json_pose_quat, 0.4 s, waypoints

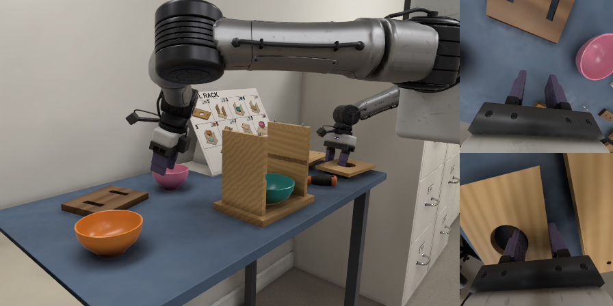R 371 -331 26, 6 25 -97, 97 -22 0, 41. L 584 297 117, 31 5 -95, 32 -95 6, 36. Base. Camera -71 915 368, 57 -79 -24, -81 -59 1
{"right": {"position": [0.371, -0.331, 0.026], "rotation": [0.081, -0.775, -0.618, -0.101], "gripper": 0.041}, "left": {"position": [0.584, 0.297, 0.117], "rotation": [0.002, 0.974, 0.164, 0.160], "gripper": 0.036}, "base": [0.000, 0.000, 0.000]}

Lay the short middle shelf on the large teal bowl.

{"right": {"rotation": [0.080, -0.775, -0.618, -0.102], "gripper": 0.032}, "left": {"position": [0.538, 0.397, 0.115], "rotation": [-0.085, 0.993, -0.034, 0.080]}}
